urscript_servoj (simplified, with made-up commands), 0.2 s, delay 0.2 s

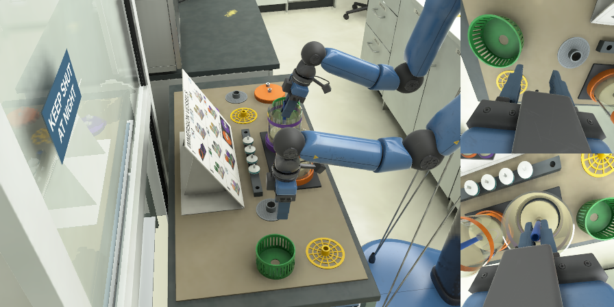R joints 6 5 110 1 -94 -1, 527 -259 147, 35 -3 -94, -8 -100 0, 15. L joints -6 30 73 2 -100 1, 620 153 133, 5 -4 -100, -9 -99 3, 50. Torso joints 832. Base. Camera 796 976 1026, -5 -77 -64, -99 10 -5
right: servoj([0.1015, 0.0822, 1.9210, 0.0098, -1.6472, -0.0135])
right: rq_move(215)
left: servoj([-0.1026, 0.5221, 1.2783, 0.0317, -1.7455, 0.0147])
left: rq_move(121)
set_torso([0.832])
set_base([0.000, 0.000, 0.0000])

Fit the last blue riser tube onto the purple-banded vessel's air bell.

right: servoj([0.1017, 0.0742, 1.9080, 0.0101, -1.6248, -0.0143])
right: rq_move(255)
